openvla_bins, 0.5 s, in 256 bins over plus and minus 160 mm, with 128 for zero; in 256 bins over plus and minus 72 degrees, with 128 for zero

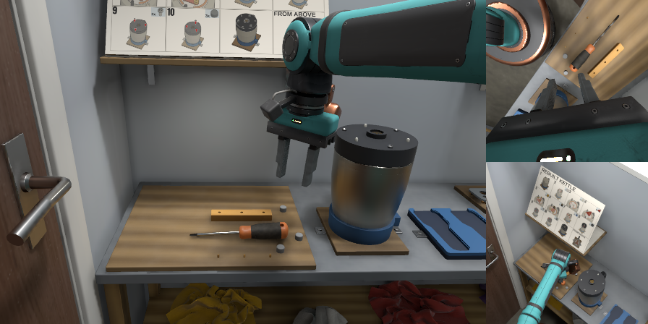R 93 23 638, -9 91 40, -82 -29 49, 42. Base. Camera 451, 3 -91 -41

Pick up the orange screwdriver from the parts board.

112 145 146 139 84 104 97 128 128 128
